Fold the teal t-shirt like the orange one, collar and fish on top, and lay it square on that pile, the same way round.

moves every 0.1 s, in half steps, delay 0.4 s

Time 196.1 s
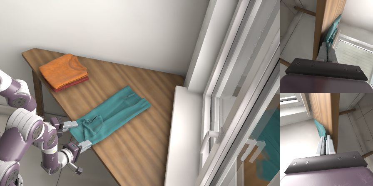C550 R489892499562535570476594475007e447804450 L470892524584533544524406525008e417804496

R487460506488494517500 L489462507487500515500
R485460506488492517500 L489462509486498517500
R483458507487492519500 L486462510487496519500
R483460507489492520500 L486462510489496520500
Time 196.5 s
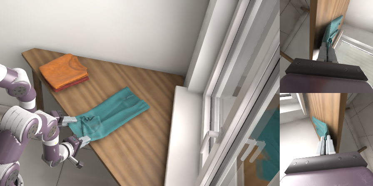C550 R487884501556546569468589467007e448790451 L469885525581544539533411532008e417791499

R482460509489492520500 L486462510489494522500
R482458509487496521500 L486462510489494522500
R483456507487500521500e490438484 L487460508489494522500e492462499
R481456506486502518500 L485458508489496522500
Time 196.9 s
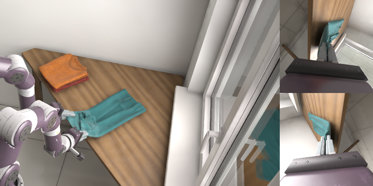C550 R484877502546558567460581458007e449778450 L466879527574556537542419540008e416779501

R481458506486502518500 L483458507489496522500
R479458506486504518500 L483460507489496522500
R482458505486506518500 L485462506489498522500
R482460505486506517500 L485462506489498520500
